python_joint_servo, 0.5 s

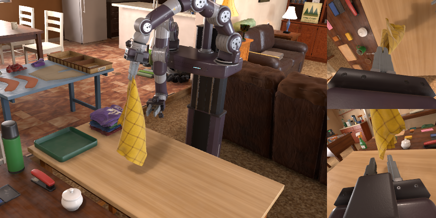R joints -24 66 87 51 1 -109 5, 366 -57 1024, 92 39 -9, 39 -92 -8, 30. L joints -22 33 21 64 -1 47 81, 567 -17 1279, 23 -9 -97, -83 51 -24, 2. Torso joints 976. Base. Camera 1546 858 1711, -75 -53 -40, -60 80 5
right.servo_j([-0.420, 1.150, 1.517, 0.888, 0.017, -1.898, 0.085])
right.gripper.move(0.030)
left.servo_j([-0.391, 0.582, 0.363, 1.125, -0.012, 0.821, 1.421])
left.gripper.move(0.002)
torso.move(0.976)
base.move(0.000, 0.000, 0.000)

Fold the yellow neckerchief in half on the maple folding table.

left.servo_j([-0.391, 0.582, 0.363, 1.125, -0.012, 0.821, 1.422])
left.gripper.move(0.000)
